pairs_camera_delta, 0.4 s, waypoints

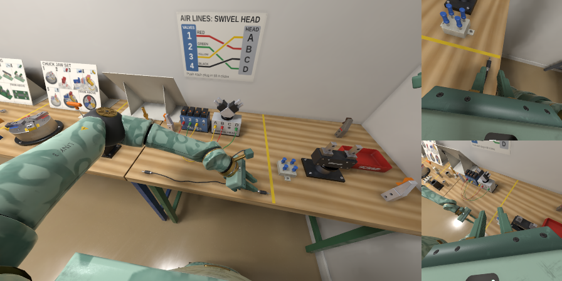R 381 -110 247, -40 -1 91, 85 -38 37, 26. L 158 164 521, 74 56 39, -16 70 -70, 26. Base. Camera 1435, 0 -70 -71

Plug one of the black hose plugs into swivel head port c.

R: position x=+0 y=+0 z=+0 | L: position x=+42 y=+21 z=+23 rotation rx=+0.1 ry=+0.4 rz=+0.5 | base forward=+0 left=+0 turn_left=+0.0
